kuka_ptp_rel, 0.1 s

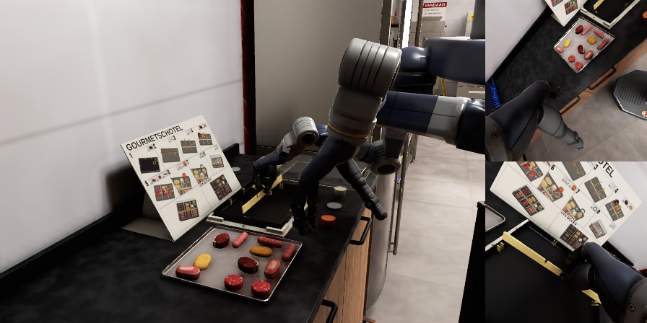R joints 95 40 -89 115 17 -77 39, 438 -386 65, 7 -4 -100, 87 -49 8, 0, tips 15 40 123, 23 53 125, 6 53 125, -10 41 59, -20 38 54. L joints -44 96 67 110 -88 -112 -99, 380 231 262, -30 22 -93, -76 53 37, 96, tips 15 12 123, 21 -106 124, 4 -106 125, -13 -107 122, -28 -104 102. Torso joints 669. Base. Camera 567 792 549, -5 -95 -31, -100 6 -3

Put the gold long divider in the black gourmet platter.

; hold
